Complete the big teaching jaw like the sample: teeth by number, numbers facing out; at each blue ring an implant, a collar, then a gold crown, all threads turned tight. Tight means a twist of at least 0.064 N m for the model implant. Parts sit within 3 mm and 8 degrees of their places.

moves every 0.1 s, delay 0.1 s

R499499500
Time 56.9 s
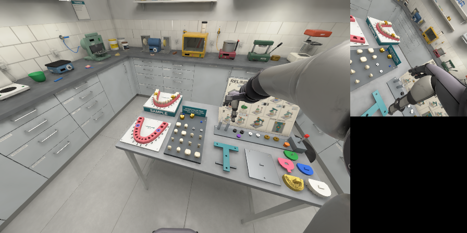C542 R555574341500600500502500600081t513490603i518589604m503590605r489590602e531507252

B501502499
B504509496
B508518492
B513527488
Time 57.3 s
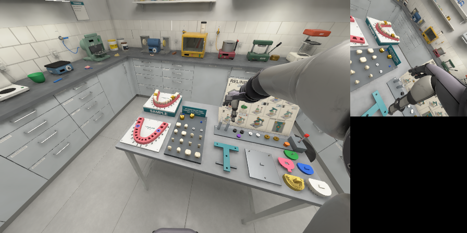C541 R554574342499600500502500600081t513490603i518589604m503590605r489590602e531507252

R495500501 B517535484
B520542481
B522548478
B525553476
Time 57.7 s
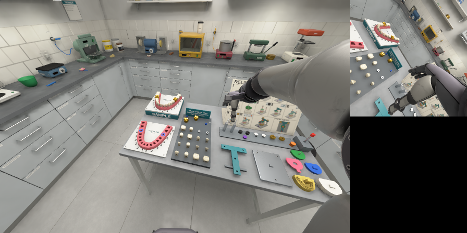C541 R554574342500600500502500600081t513490603i518589604m503590605r489590602e533507251

B527557474
B528559473
B529560472
B529561472
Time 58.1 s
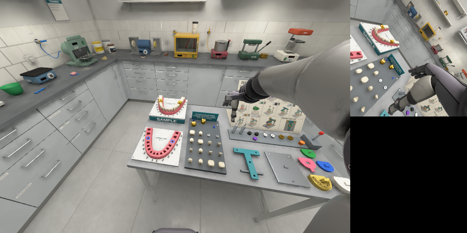C541 R555574341500600500502500600081t513490603i518589604m503590605r489590602e535507251

B529560473
B527557474
B525552476
B523547478
